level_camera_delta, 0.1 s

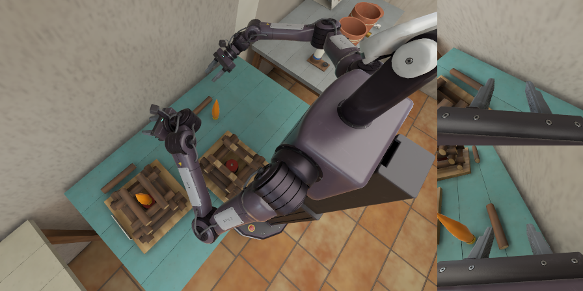R 3 803 722, -66 62 -42, -54 0 84, 55. L -226 693 369, -76 60 24, 30 0 96, 52. Base. Camera 964, 5 92 39, 100 -5 0

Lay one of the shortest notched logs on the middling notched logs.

R489538474501486499500 L500500500500500500500 B500500500
